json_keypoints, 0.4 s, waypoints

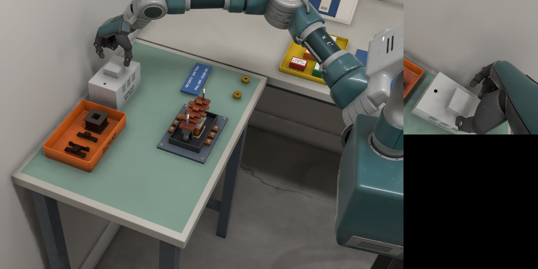R 707 -310 128, 0 0 -100, 98 -17 0, 39, tips 15 10 124, 15 83 125, 7 44 74, -10 40 66, -21 39 59. Base. Camera 295 740 977, 11 -70 -71, -97 -22 7
{"arm": {"points": [707.7, -310.2, 247.8, 678.6, -304.8, 127.9, 736.2, -315.0, 127.7], "thumb": [15.1, 10.1, 124.2], "index": [15.3, 83.4, 125.2], "middle": [6.6, 43.8, 73.8], "ring": [-9.5, 40.4, 66.0], "little": [-21.3, 39.0, 59.4]}, "base": [0.0, 0.0, 0.000]}

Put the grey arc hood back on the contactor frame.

{"arm": {"points": [708.4, -312.8, 213.5, 679.9, -306.9, 93.4, 738.3, -317.3, 93.6], "thumb": [15.4, 9.7, 124.2], "index": [15.3, 83.8, 124.7], "middle": [6.6, 43.5, 73.6], "ring": [-9.5, 40.4, 65.5], "little": [-21.2, 39.0, 59.4]}}
